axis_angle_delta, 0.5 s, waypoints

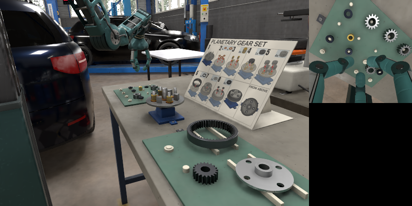R 448 291 129, -1 -1 -100, -3 -100 1, 27, tips 0 -22 152, 19 11 152, -19 11 153. Base. Camera -18 -715 318, 45 83 -32, 87 -49 -5

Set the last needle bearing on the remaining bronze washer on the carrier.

position: 1.2 3.9 -5.7; rotation: 0.05 -0.05 1.00 8.4; gripper: 2.7; thumb: 0.0 0.1 0.0; index: 0.0 0.0 0.0; middle: 0.0 0.0 0.0
base: 0.0 0.0 0.0
